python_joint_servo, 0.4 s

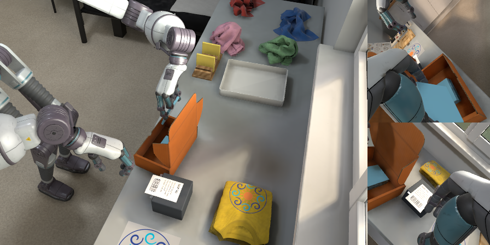R joints 70 73 -49 118 62 -59 28, 668 -355 938, 0 0 -100, 96 28 0, 44, tips 21 26 153, 30 90 154, 5 91 154. L joints 78 25 -48 92 76 -80 -51, 741 -19 902, 16 -2 -99, 12 99 0, 59, tips 22 -2 153, 22 -108 155, 9 -56 78. Torso joints 448. Base. Camera 1067 -850 1830, -21 63 -75, 95 32 0
right.servo_j([1.230, 1.278, -0.850, 2.054, 1.079, -1.032, 0.482])
right.gripper.move(0.044)
right.move_thumb(0.021, 0.026, 0.153)
right.move_index(0.030, 0.090, 0.154)
right.move_middle(0.005, 0.091, 0.154)
left.servo_j([1.354, 0.429, -0.832, 1.605, 1.326, -1.389, -0.886])
left.gripper.move(0.059)
left.move_thumb(0.022, -0.002, 0.153)
left.move_index(0.022, -0.108, 0.155)
left.move_middle(0.009, -0.056, 0.078)
torso.move(0.448)
base.move(0.000, 0.000, 0.000)

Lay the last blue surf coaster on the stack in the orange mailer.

right.servo_j([1.230, 1.277, -0.849, 2.055, 1.078, -1.032, 0.483])
right.move_thumb(0.021, 0.025, 0.153)
left.servo_j([1.333, 0.319, -0.892, 1.542, 1.257, -1.330, -0.902])
left.gripper.move(0.044)
left.move_thumb(0.022, -0.013, 0.154)
left.move_index(0.022, -0.098, 0.155)
